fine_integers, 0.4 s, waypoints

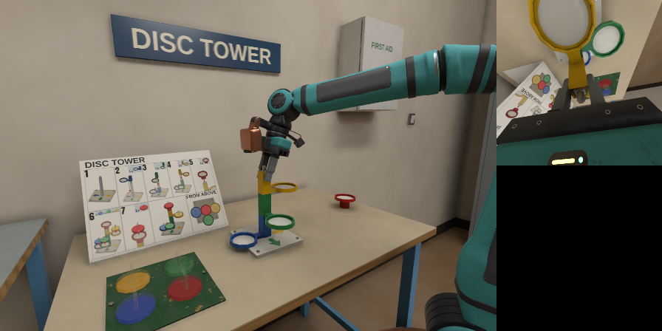R 418 361 206, -7 34 -94, -98 -20 0, 29. Camera -235 631 369, 93 -31 -18, -32 -95 -2
41762,36085,20581,-22375,18285,3972,2875

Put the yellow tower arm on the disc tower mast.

41759,36118,20511,-22388,18292,3951,4075
